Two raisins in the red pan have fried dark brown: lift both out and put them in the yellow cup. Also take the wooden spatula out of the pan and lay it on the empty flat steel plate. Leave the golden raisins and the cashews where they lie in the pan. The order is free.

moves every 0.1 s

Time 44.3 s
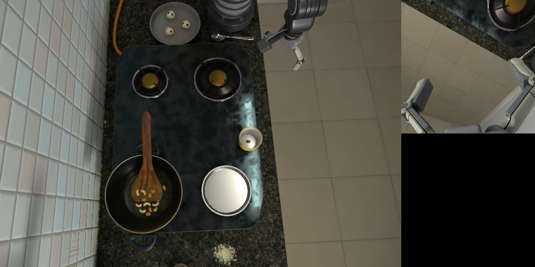C575 R555664350501600500426501568092

hold
R496501499500500498500
R488503499500499494492
R476506497499498488500
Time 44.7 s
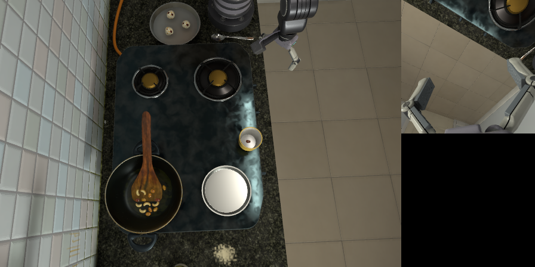C575 R553665350504600500426503567090

R463508495497498482489
R454510494495499478500
R451511494493501477491
R449511494490503478500
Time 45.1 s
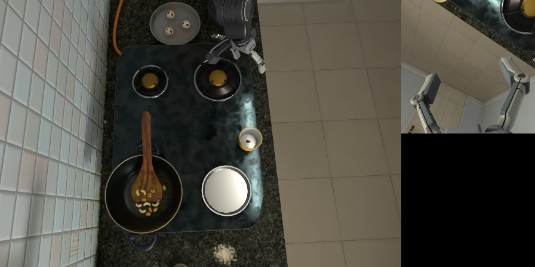C575 R533669347537593491432533565073

R448511493488506480490
R449511493486508482500
R450512493485510485491
R449512493484512487500
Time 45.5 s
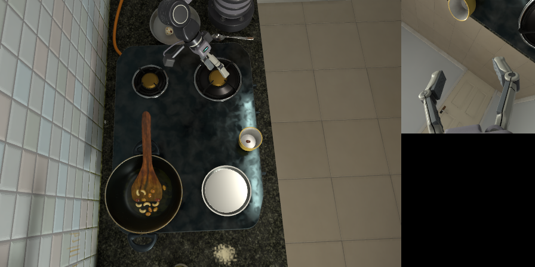C575 R511674344555577468451561562060

R449511493485515489491
R448511493485517492500
R448511493485519495490
R448512493486521497500
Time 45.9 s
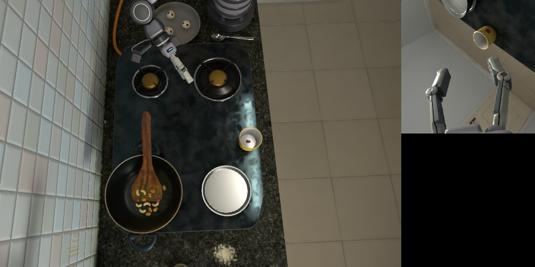C575 R492678342552562442471577557050

R449511493488522498491
R450512492490524500500
R451513491492526502495
R458516485494526504500
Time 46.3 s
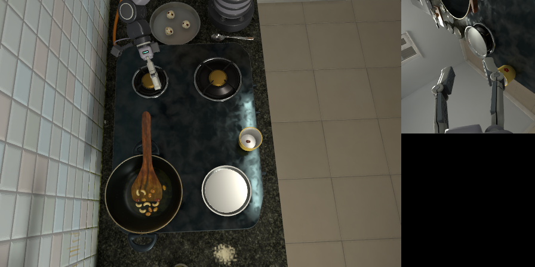C575 R468684338524551417492586551038

R467520478497526504500
R480520477499522503500
R491516482501516502500
R498510488501509502500
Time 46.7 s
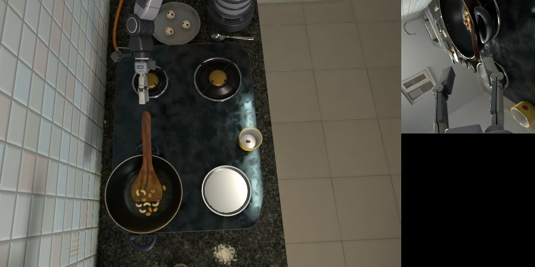C575 R460691330498551414503586551038

hold
hold
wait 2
R501501499500500500494
R501505497
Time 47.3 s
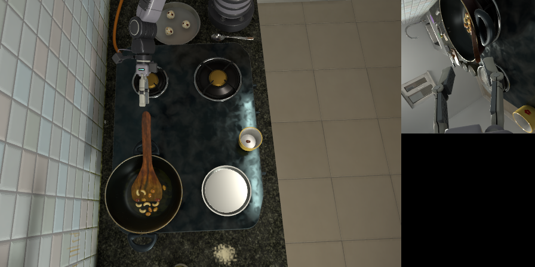C575 R460692329497551414503586551038

R501511494499500499500
R501517488
R501520481499500500488
R501520476499500500500
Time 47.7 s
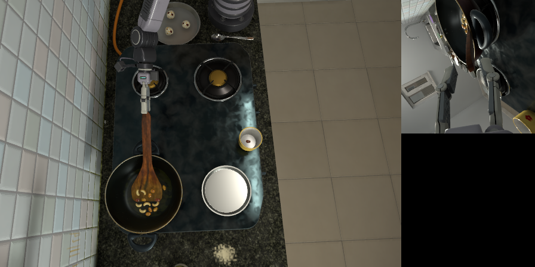C575 R461697326497550414504587550031

R500516476
R500511481
R500508486
hold
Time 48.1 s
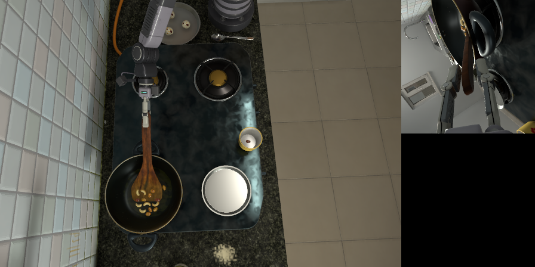C575 R461704316497549413504587549020

hold
R499500500
R499500500500500500480
hold
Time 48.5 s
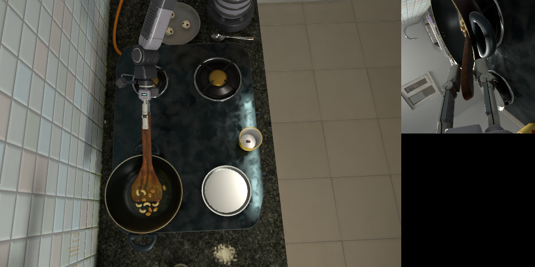C575 R460704315497549413504587549017

hold
hold
hold
hold
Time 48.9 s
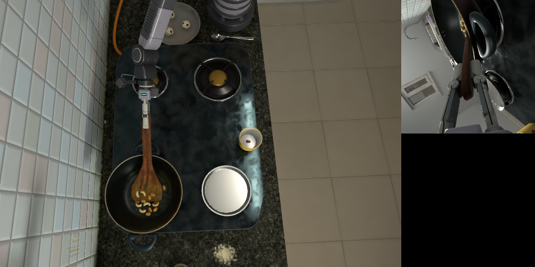C575 R460704315497549413504587549007

hold
hold
R500500499
R500498501
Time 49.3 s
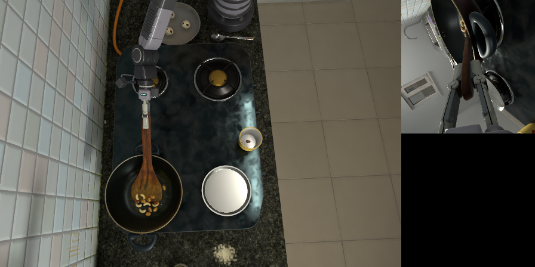C575 R460704315497550413504587549007

R501493506502500500500
R500487512504500500500
R500482517505500500500
R500478518505500500500
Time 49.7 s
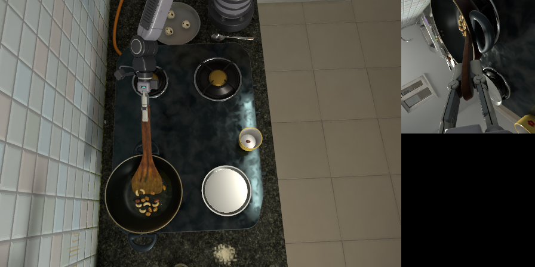C575 R461698321497555416504584554007

R500474516504500500500
R500475512503500500500
R500480507
R500486503
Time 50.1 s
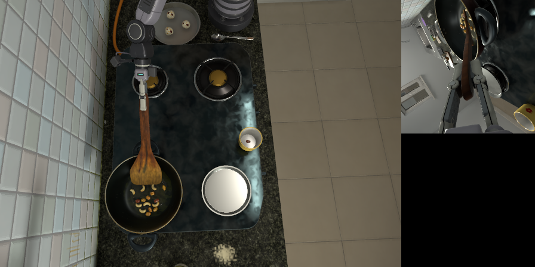C575 R461689325497558418504582558007

hold
hold
R500500500
hold
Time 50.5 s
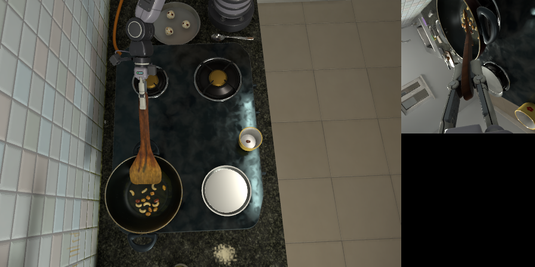C575 R461688325497558418504582558007

hold
hold
R501500503494500500500
R502500507489500500500
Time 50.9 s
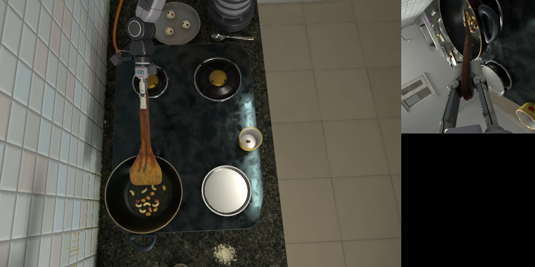C575 R461688326497553415504585553007

R503501509485499500500
R506502508483498500500
R512503504482497500500
R519505497483495500500
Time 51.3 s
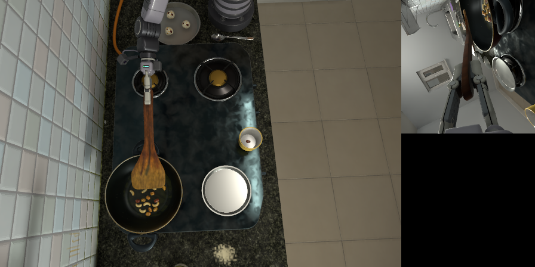C575 R465689329500531405503595531007

R529508487488492499500
R538511479492489498500
R543514474494487498500
R545518472494487499500
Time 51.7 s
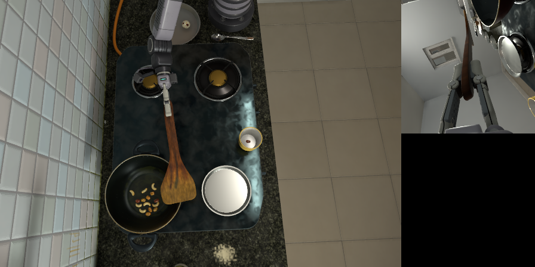C575 R481694320516520403501598520007

R544521473494488499500
R543525474495489498500
R542529474495489498500
R540531475495490499500
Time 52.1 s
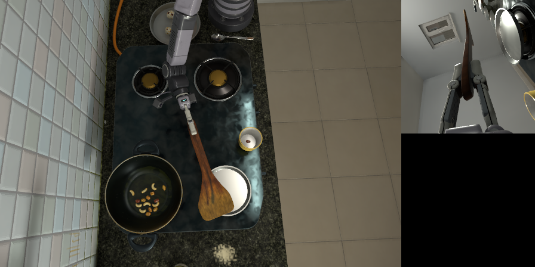C575 R498705308532512406500599513007

R535532479496492499500
R529531483497493499500
R519533489497495499500
R509533495
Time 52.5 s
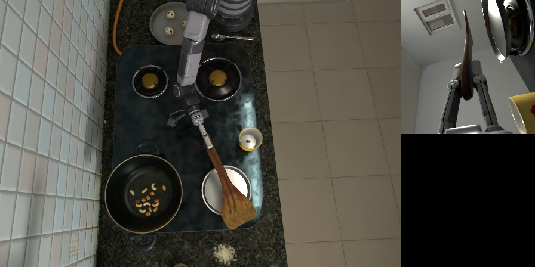C575 R509719302540507409500600508007

R502530499
R501524500
R500519500
R500514500
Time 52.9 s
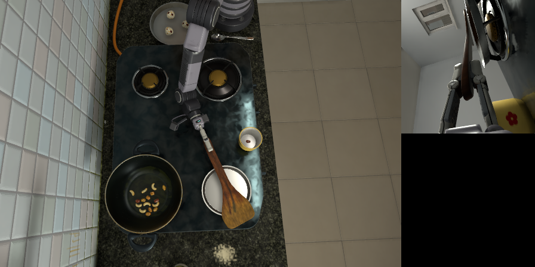C575 R509728301540507409500600508007

R499507500
R500503500500500500522
hold
R500500500
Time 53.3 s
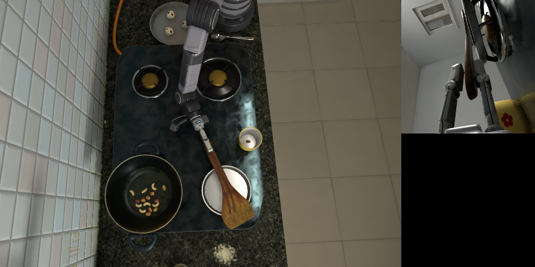C575 R509729301540507409500600508017

hold
hold
hold
hold
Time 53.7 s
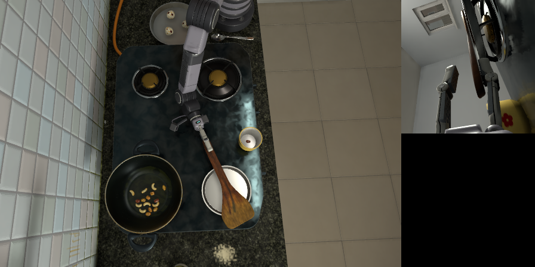C575 R509729301540507409500600508029

hold
R498506504503500501500
R496511509505500502500
R492509517506500503500
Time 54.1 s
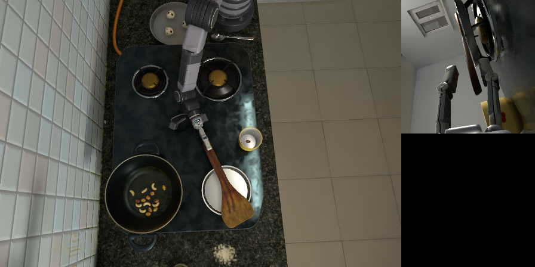C575 R508732304540512409498599512029

R489505525506500503500
R486501531506500503500
R486497532505500502510
R488484526503500501500
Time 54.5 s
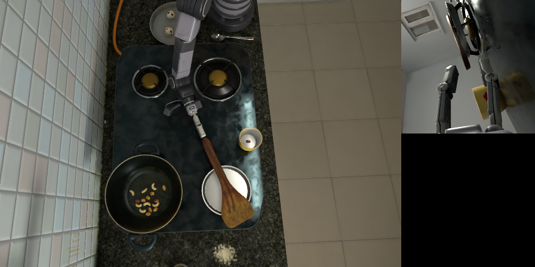C575 R502732317539520410495598520030

R490471517
R483463508498503500500
R472465503495506499500
R460478499493510499500
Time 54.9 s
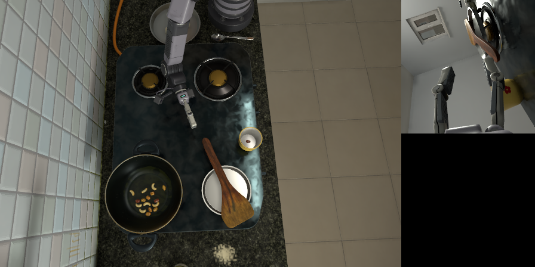C575 R493718320534516407496599516039

R451491498493513499500
R447498497493514500500
R447499497493514500500
R448500498493514499500
